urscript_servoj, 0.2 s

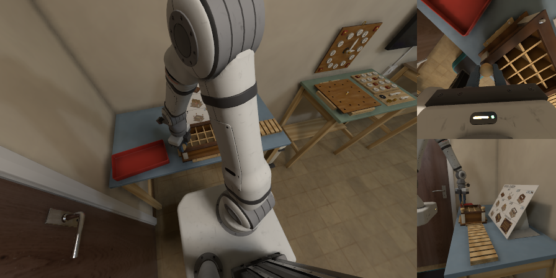R joints -25 18 135 0 27 -29, 388 151 121, -1 0 -100, 81 -59 0, 28. Torso joints 538. Base. Camera -7 132 738, 54 -15 -83, -26 -97 0
servoj([-0.4314, 0.3159, 2.3540, 0.0052, 0.4772, -0.5097])
rq_move(189)
set_torso([0.538])
set_base([0.000, 0.000, 0.0000])

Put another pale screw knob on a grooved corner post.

servoj([-0.4315, 0.3314, 2.3572, 0.0055, 0.4576, -0.5098])
rq_move(255)
